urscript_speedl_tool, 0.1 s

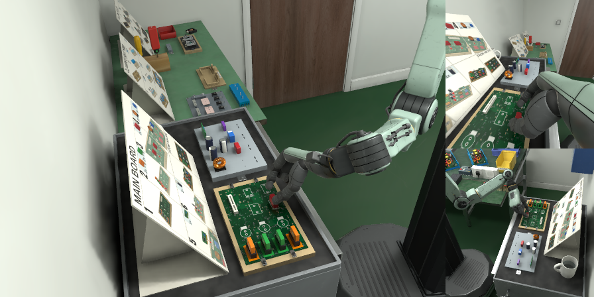R 74 668 681, -57 81 -12, -22 -1 97, 17, tips 20 31 148, 21 81 150, 9 53 77, -14 51 69. Camera 710, -5 61 79, 100 8 0

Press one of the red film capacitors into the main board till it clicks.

speedl(in_tool([0.064, 0.187, -0.042, -0.02, -0.13, -0.02]), a=5)
rq_move(214)
set_thumb([0.000, 0.000, 0.000])
set_index([0.000, 0.013, 0.000])
set_middle([0.000, 0.000, 0.034])
set_ring([0.000, -0.005, 0.030])
